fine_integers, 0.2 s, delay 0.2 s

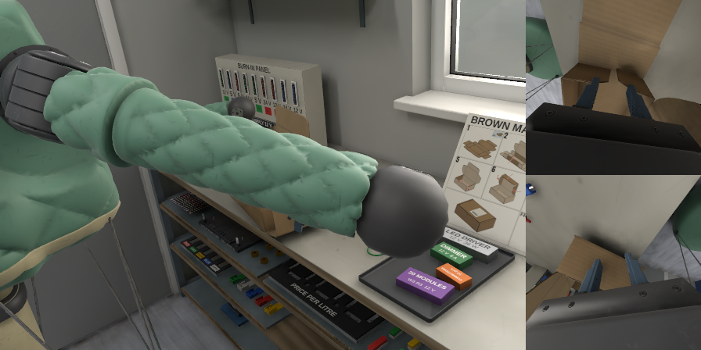R 592 -187 63, 21 47 -86, -88 -29 -38, 41. L 688 144 82, -2 -10 -99, 97 -22 1, 49. Base. Camera -112 -1029 699, 53 74 -41, 77 -62 -13
59157,-18667,6339,-21681,14426,1180,4113,68835,14421,8185,23989,19112,-1190,4877,0,0,0

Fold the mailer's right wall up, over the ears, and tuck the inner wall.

59052,-16747,7801,-23736,11123,-159,5420,68688,14293,6717,24085,19152,-1330,5252,8,-22,-2
